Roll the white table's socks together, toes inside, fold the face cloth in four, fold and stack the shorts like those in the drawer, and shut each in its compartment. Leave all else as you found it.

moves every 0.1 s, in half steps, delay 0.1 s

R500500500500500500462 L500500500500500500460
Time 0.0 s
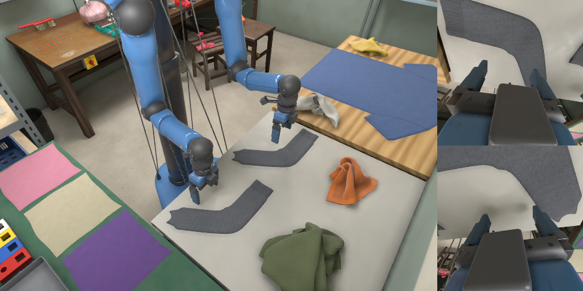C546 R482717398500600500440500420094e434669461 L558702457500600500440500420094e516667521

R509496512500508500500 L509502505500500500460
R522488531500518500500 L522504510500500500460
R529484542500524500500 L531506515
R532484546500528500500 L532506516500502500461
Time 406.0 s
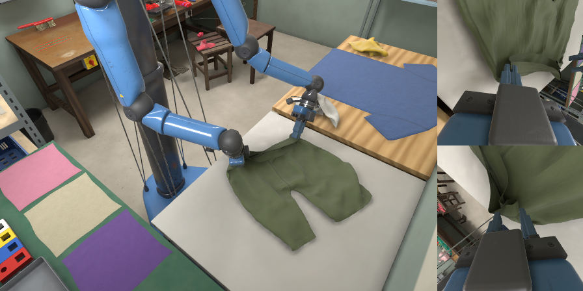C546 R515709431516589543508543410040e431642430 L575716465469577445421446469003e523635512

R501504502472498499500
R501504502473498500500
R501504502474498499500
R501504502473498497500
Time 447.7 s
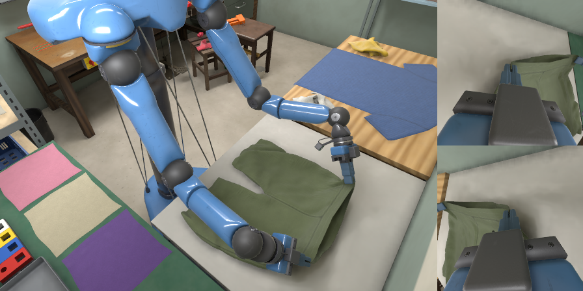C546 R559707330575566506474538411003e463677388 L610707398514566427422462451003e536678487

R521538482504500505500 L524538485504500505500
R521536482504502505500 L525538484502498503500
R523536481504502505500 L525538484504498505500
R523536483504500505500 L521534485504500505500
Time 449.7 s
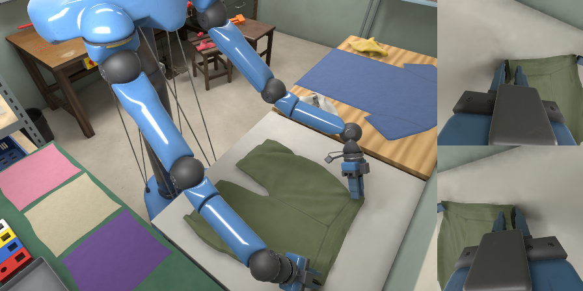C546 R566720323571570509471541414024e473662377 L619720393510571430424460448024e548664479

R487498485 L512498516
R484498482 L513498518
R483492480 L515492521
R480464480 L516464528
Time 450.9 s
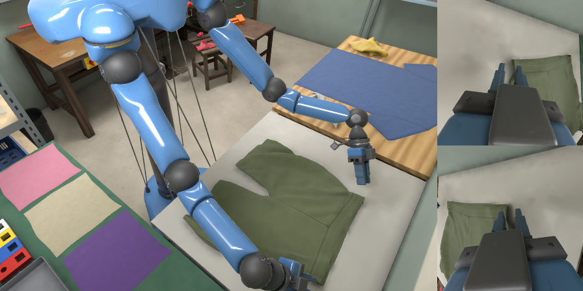C546 R559711316570571509470540413024e470662374 L624711402510571430424460448024e549666483

hold
hold
hold
R511492519496502501512 L481496529504498499512
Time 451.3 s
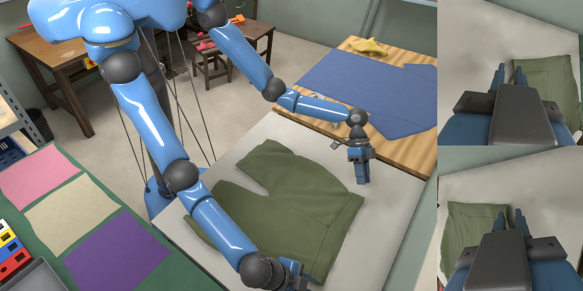C546 R559711316570571509470540413024e470662374 L624711402510571430424460448024e549666483

R524486539490504500500 L463490557507494500500
R528482549488504501500 L457488569509494498500
R527480547488504501500 L458486568509494498500
R528484544488504501500 L459488565510494500500
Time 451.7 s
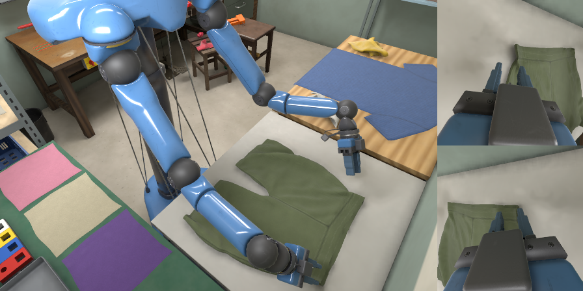C546 R564708324570572502468534412036e470668381 L617709413514574434426464443036e541676489

R528486541488502501500 L459490565512494499500
R528484541488502501500 L459490565512494499500
R528484544488504501500 L459490565510494500500
R526484545488504501500 L460490567510494500500
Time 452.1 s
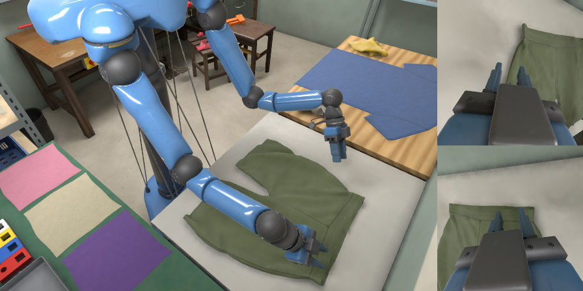C546 R571705334569572494465525410036e471673390 L608706427518579441429469437036e531684497

R529484546488504501500 L457492566510496500500
R535492551492502499500 L450498557510496500500
R541502559493498498500 L444506546510496500500
R542504561493498498500 L442510543509496498500
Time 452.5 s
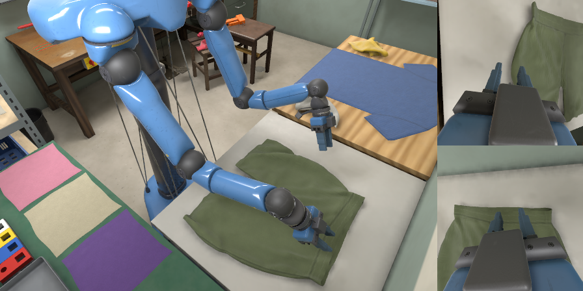C546 R579703347569571487464518408036e474676399 L596706442520583449431475432036e519691504

R545502561493498498500 L441508541509496498500
R543504562493498498500 L441508541509496498500
R543504562495498496500 L441510541509496498500
R543504562495498496500 L441510541509496498500
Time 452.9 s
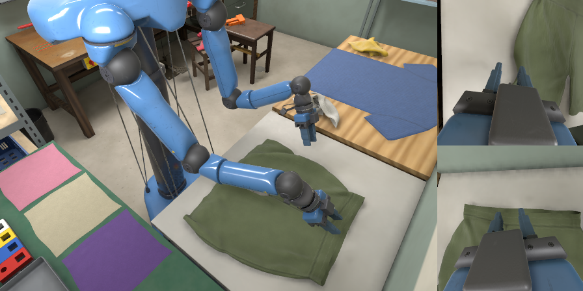C546 R588704359570569484465514407036e476677404 L584707450523586454433480429036e509694508

R543502562493498498500 L441508541509496498500
R543504562493498498500 L441508541509496498500
R543504562493498498500 L441510541509496498500
R544508560495498496500 L441514541508496501500
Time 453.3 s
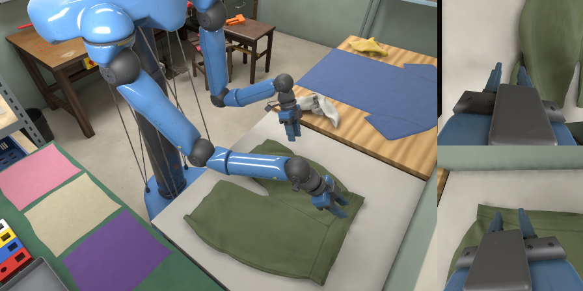C546 R598705373572567482467510406036e480676410 L571709459526588461435486425036e496696515

R543514558496498498500 L441516538509498506500
R541518556496498498500 L440516537509500506500
R543516555496498498500 L440516537509498506500
R541518556496500498500 L440516537509498506500
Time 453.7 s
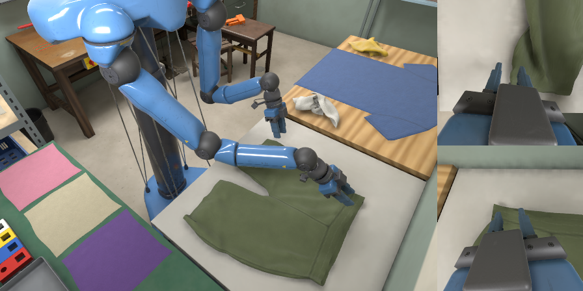C546 R607708386573565481468507405036e486673416 L558713468524591467437489423036e484696522

R539514553496500498500 L443516534508498504500
R522510533 L467510522
L490502507501500502500
hold
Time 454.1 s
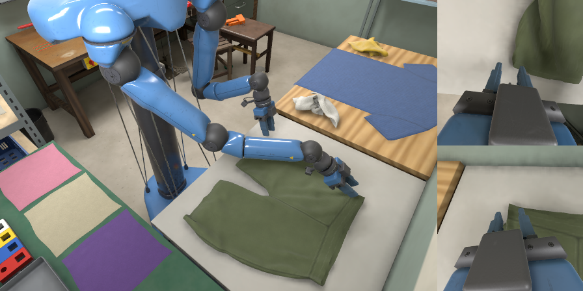C546 R614711395574564479468506405036e492668420 L548715474522593472438491422036e474694529

hold
hold
hold
R512504499500496497508 L505504489503500498503
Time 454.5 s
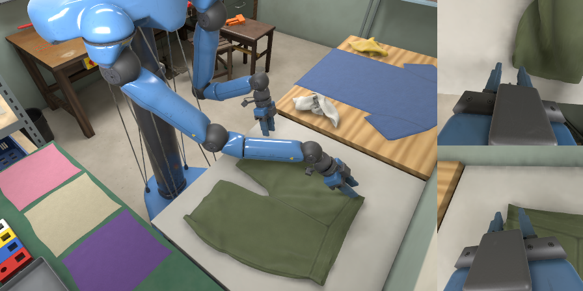C546 R614711394574564479469506405036e492668420 L548715474522593472438491422036e474694528

R524512495501492494500 L511508477505500496500
R530516493504492495500 L511510472506498495500
R527516493504494495500 L511510475506498495500
R518518497500496497500 L508514484
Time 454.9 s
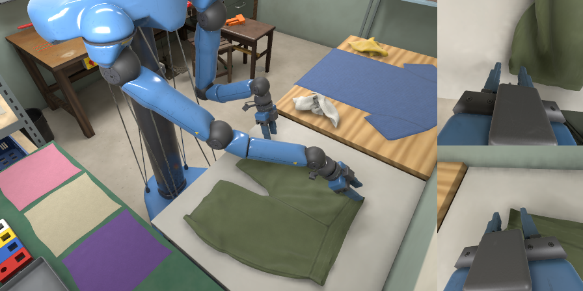C546 R619713393577562484474508404044e496663418 L550717469525594476438496421039e478695528

R507522500 L504520492
R503524500e519474496 L502522496
R503524500e525464494 L502520496
R503516500e519470496 L502512496
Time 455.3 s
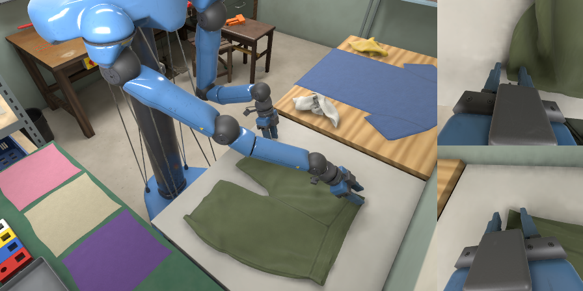C546 R621719393578561485475508404044e501656416 L551722467525594477438497421039e479696528

hold
R500500500
hold
hold
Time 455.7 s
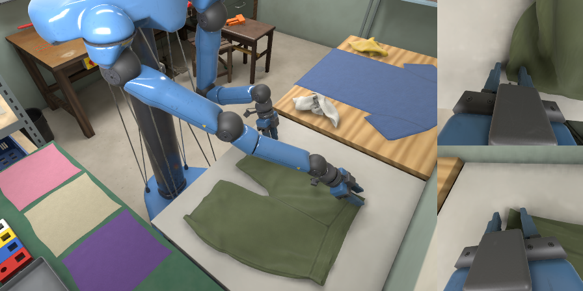C546 R621720393578561485475508404044e504652416 L552723467525594477438497421039e479696528

hold
R500500500500500500460 L500500500501500502461
R500500500500500500460
R500500500500500500460 L500498500500500500500
hold
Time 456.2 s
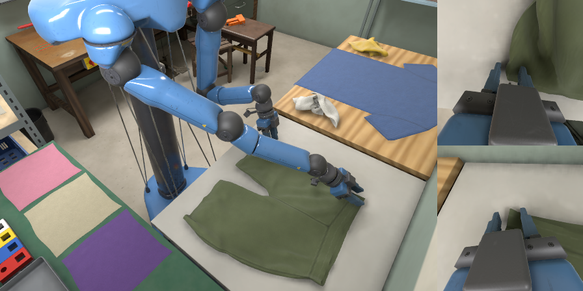C546 R621720393578561485475508404044e504652416 L552723467525594477438497421039e479696527

L498500501
hold
hold
R500498500500500500490
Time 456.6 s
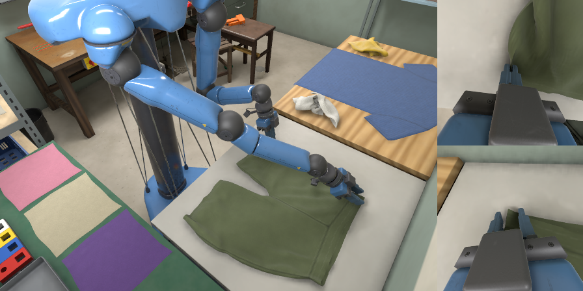C546 R621720393578561485475508404021e504651416 L552723467525594477438497421004e479696527

R498500501500500500493
R498500501500500500491
R500500500500500500491
R500498500500500500491
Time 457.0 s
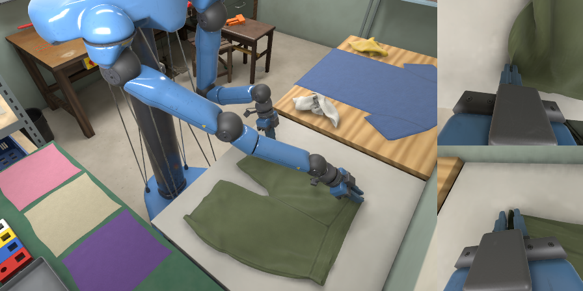C546 R621720393578561485475508404019e503653416 L552723467525594477438497421004e479696527

R500500500500500500495
hold
hold
hold
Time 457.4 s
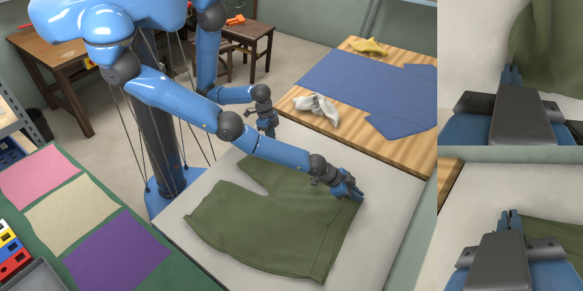C546 R621720393578561485475508404009e504652416 L552723467525594477438497421004e479696527

hold
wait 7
L502502499
hold
hold
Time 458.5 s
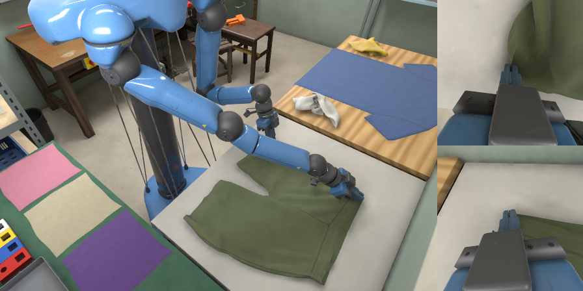C546 R621720393578561485475508404003e504652416 L552723467525594477438497421004e479696527

R498486497502500499500 L499488508496502501500
R495474496 L496474518492502503500
R492468496502500499500 L494468522492502503500
R492468496502502499500 L494468522491504504500
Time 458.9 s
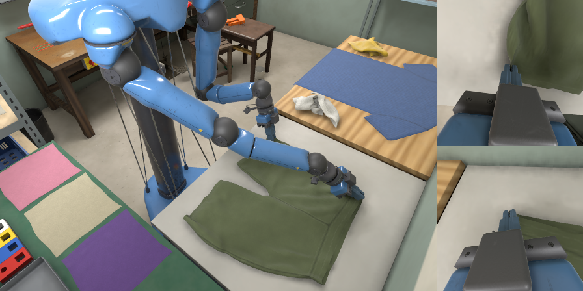C546 R621717393578561485475509404003e500658416 L551719469523593473438493422004e478696527

R491468492503502500500 L493466515484506505500
R492468489 L494462505478510507500
R491466487504500502500 L492458503473512507500
R488466487506502501500 L492458503473512507500
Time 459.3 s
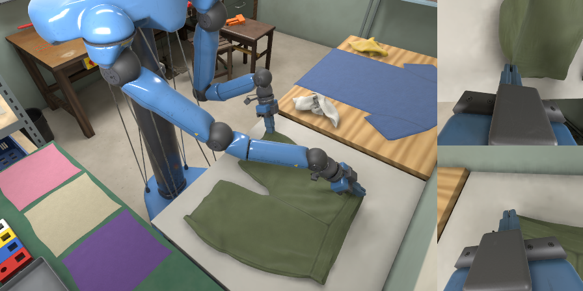C546 R619709391578561486474511404003e496663416 L550711472518590459434480428004e475696526

R488466487504502502500 L491458504473512507500
R489466488504500502500 L490458503473512507500
R487466482 L488458494472514506500
R481468474503502500500 L488458484474516505500
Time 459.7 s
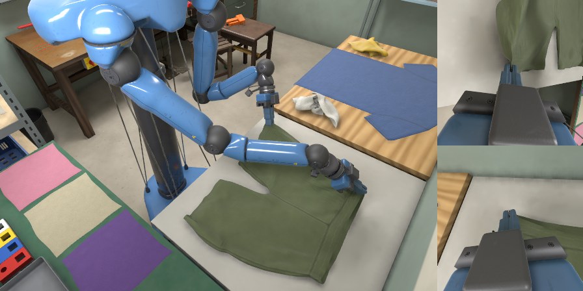C546 R616702388577563488473514405003e494665415 L548702472508579440429462440003e475696522

R480470473506502501500 L487458479474516505500
R480470473506502501500 L487458479474516505500
R480468473504502502500 L486458481474516505500
R481468474504500502500 L486458481472516503500
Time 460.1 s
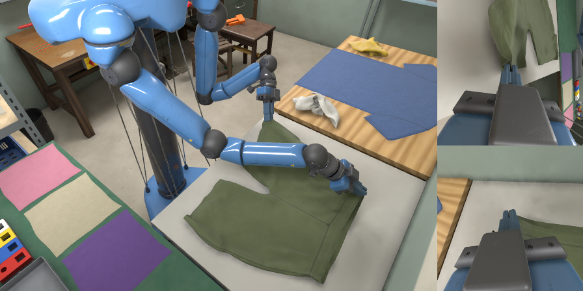C546 R611695382576564489472517406003e491667412 L545692468498566425424450458003e478696520

R480468473504500502500 L484458482472516503500
R477470472504502502500 L483458480474516505500
R476476468504504502500 L481458471480514507500
R473482463506504501500 L477458462486512508500
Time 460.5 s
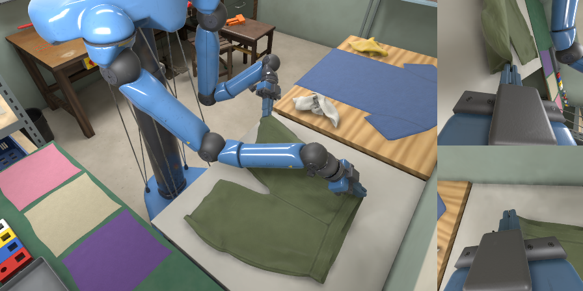C546 R606688375575566490471519406003e490668409 L541683463486549414422441478003e481697519

R472482461506502501500 L474458457489510508500
R470482460507502502500 L472458456489510508500
R472482461507504502500 L471458457490512507500
R473484463506504501500 L472458459490512507500
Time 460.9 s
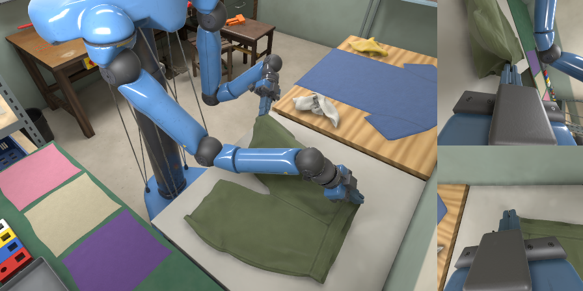C546 R600684367574567492468523408003e487668404 L536674454476541412425435490003e486697519

R474490467506502501500 L474466457496510508500
R475498469506500501500 L471476457503510510500
R478500469504500499500 L469478458505510511500
R478498469504502499500 L469478458505510511500
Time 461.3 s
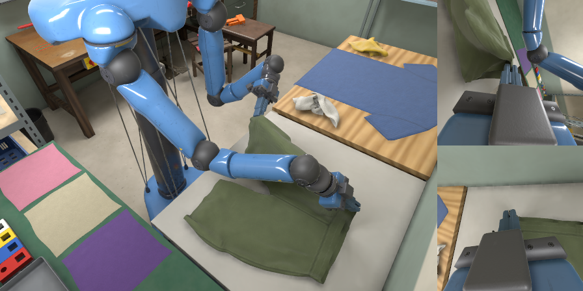C546 R594683359573568493467527409003e485668400 L529667444467539414429430496003e492697518

R478498469507502500500 L469478458507510510500
R479500471507500500500 L469480458507510510500
R480504473504498499500 L469486458507506510500
R478508474502498499500 L468492456510502510500
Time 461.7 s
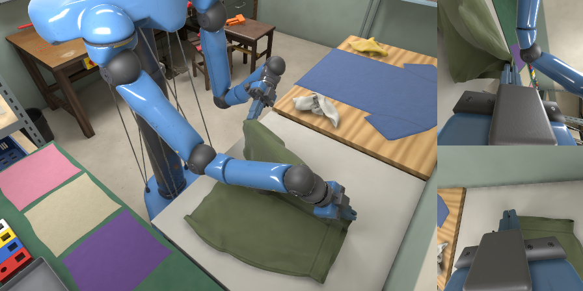C546 R590683353574568496467531411003e483669396 L523663434458541419434425497003e500696513

R478508474503498498500 L466494458512502509500
R478508474503498498500 L466496458512502509500
R478508474503496498500 L465496456512502509500
R481508474 L468496459512502509500
